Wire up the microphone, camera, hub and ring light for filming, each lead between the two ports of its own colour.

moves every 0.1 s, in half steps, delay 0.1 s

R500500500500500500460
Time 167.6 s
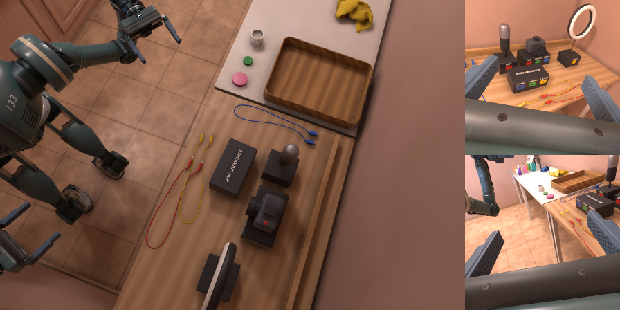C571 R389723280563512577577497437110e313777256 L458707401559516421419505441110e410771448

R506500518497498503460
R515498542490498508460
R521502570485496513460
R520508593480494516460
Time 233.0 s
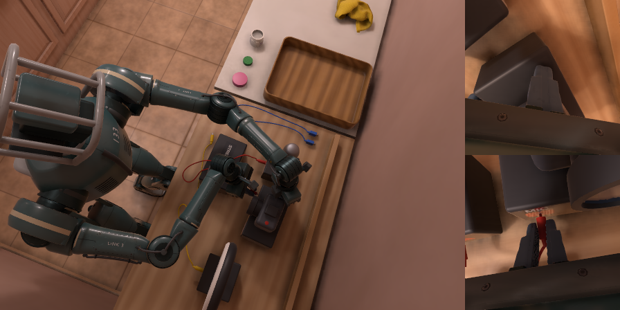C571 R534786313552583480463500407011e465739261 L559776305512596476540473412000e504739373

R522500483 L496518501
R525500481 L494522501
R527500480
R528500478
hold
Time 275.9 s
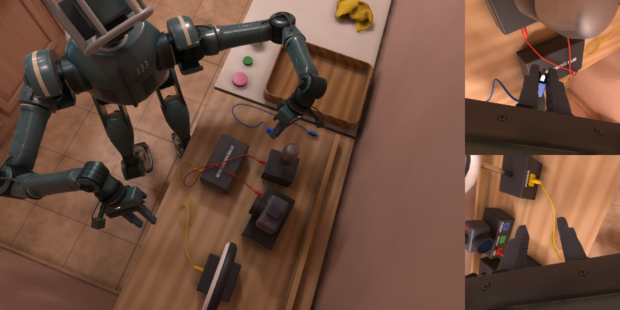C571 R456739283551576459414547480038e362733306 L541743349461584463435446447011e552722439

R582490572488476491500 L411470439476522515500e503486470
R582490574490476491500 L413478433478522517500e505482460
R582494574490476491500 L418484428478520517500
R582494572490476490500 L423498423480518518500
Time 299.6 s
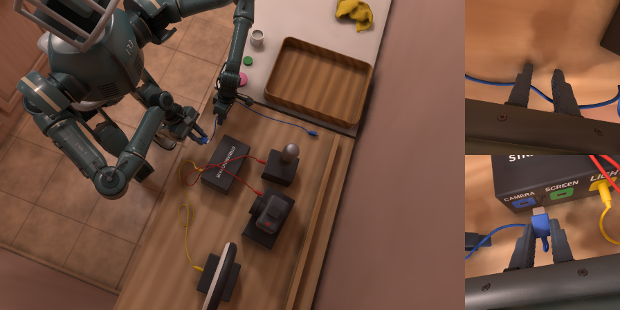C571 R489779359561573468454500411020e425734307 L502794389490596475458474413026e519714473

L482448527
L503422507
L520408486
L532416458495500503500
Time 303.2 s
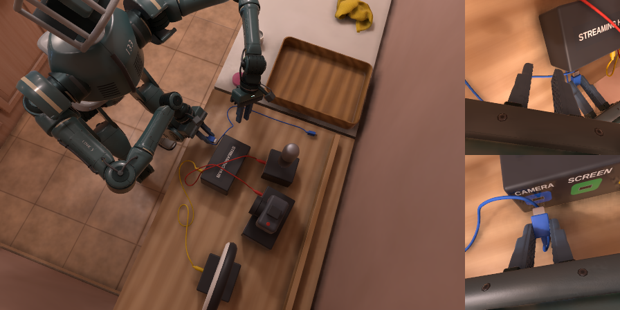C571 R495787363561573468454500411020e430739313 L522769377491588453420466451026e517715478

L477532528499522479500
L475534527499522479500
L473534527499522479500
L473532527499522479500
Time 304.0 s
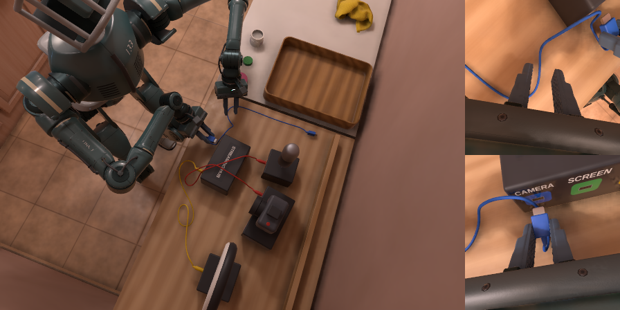C571 R495787363561573468454500411020e430739313 L512783390505587451402496483026e512721491

L492510508
L497504503500502498500
hold
hold
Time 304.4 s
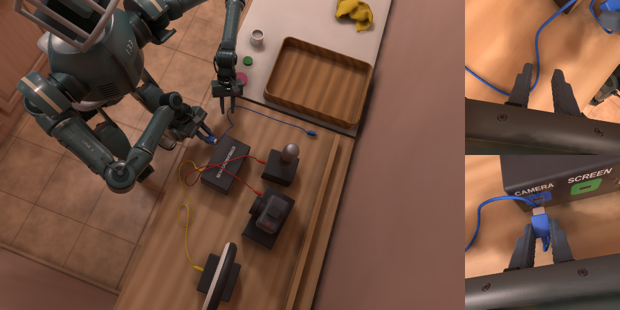C571 R495787363561573468454500411020e430739313 L510785391506587451401500487026e511722492

L507512489
L511526478
R500500500 L512534474
L511532478e515500469
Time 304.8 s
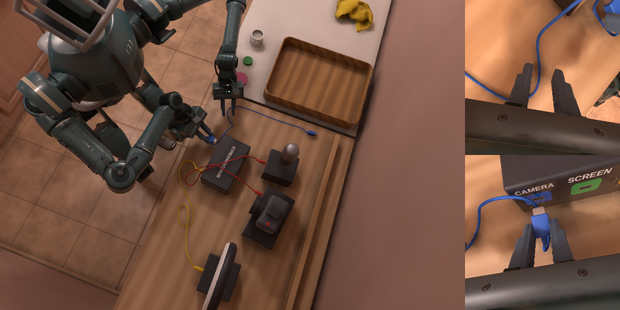C571 R495787363560573468454500411020e430739313 L512789388506587451401500487026e514723487

L507528487e511498480
L503522495
L500514500
hold
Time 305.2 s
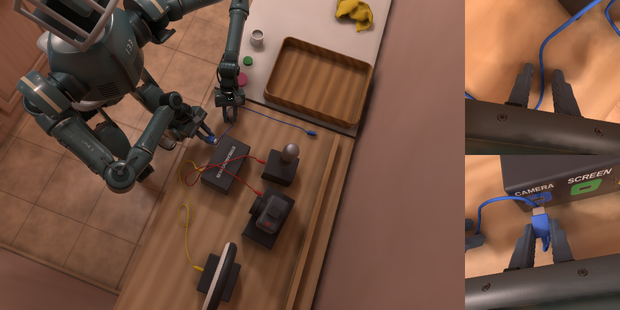C571 R495786363561573468454500411020e430739313 L513794386506587451401500487026e515723484

hold
L500500500500500500474
hold
hold
hold
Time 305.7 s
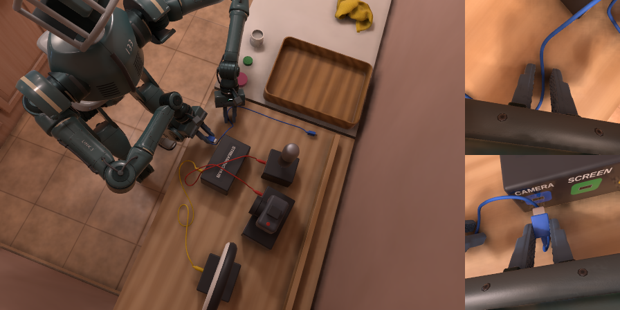C571 R495787363561573468454500411020e430739313 L513794386506587451401500487012e515723484

hold
hold
hold
hold
L500490518
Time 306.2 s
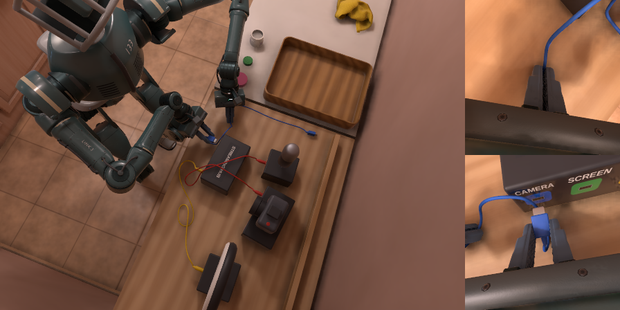C571 R495787363561573468454500411020e430739313 L513794386506587451401500487003e515723484

L498482536
L499484549
L500490553
L502496554
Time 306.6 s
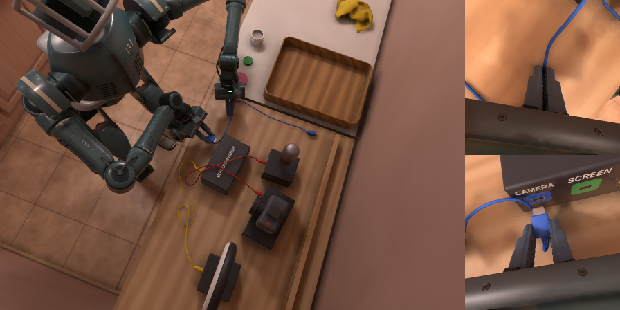C571 R495787363561573468454500411020e430739313 L513792394506587451401500487003e511723492

L504500554
L505500550
L504500544500500500500
L502500525
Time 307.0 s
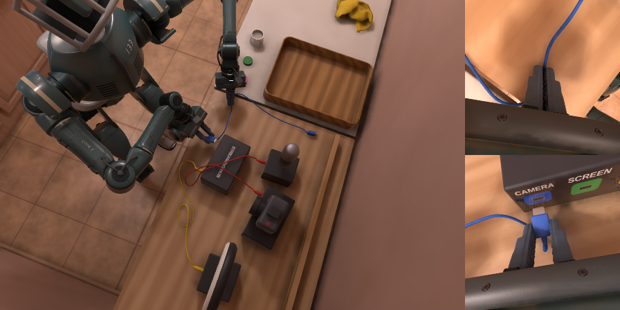C571 R495787363561573468454500411020e430739313 L513791406507587450401500487003e501725506

hold
hold
hold
hold
R500500498503500505500
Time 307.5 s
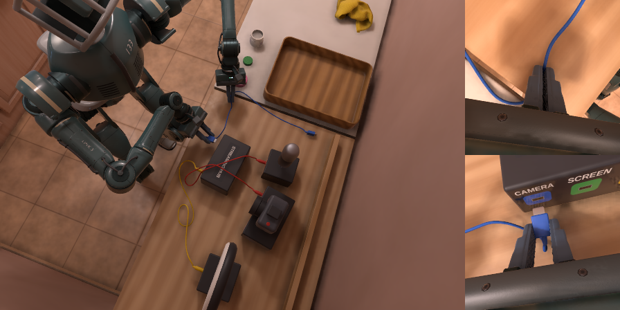C571 R495787363561573468454500411020e430739313 L514791407507587451401500487003e500725507

R503502497506500512500
R505502497507500514500
R505502497507498514500
R505500497505498513500 L500500502
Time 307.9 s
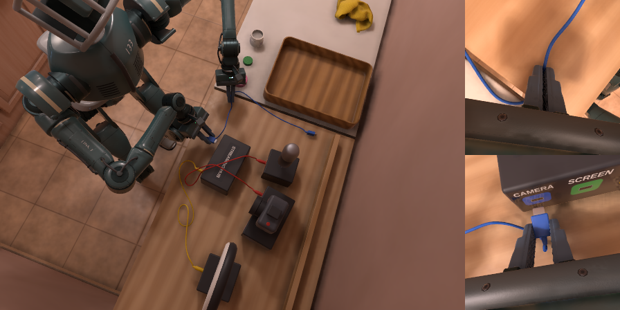C571 R495787363555579471454500411020e430738313 L514791407507587451401500487003e500725507

R505500497505498513500
R504500499507500514500
R505500497507500514500
R502502498506498512500
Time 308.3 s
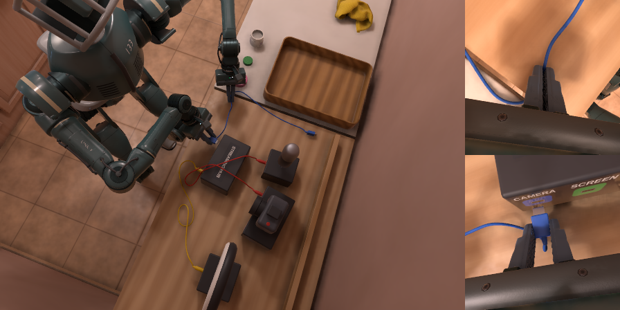C571 R496787362546585476455499411020e430737313 L513791407507587451401500487003e500725507

R502500498504498509500
R504500499
R507500497
R507500495
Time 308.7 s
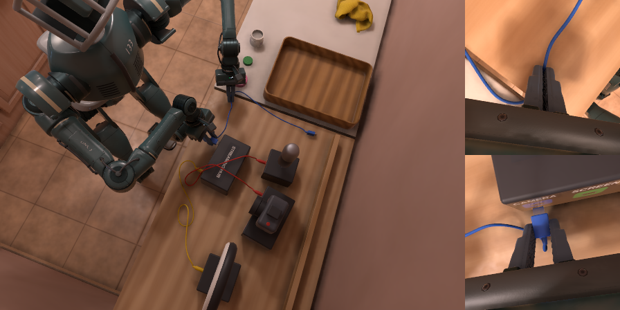C571 R497787362542588478456499410020e430737313 L513791407507587451401500487003e500725507

R507500495
R507500495
R509500496
hold
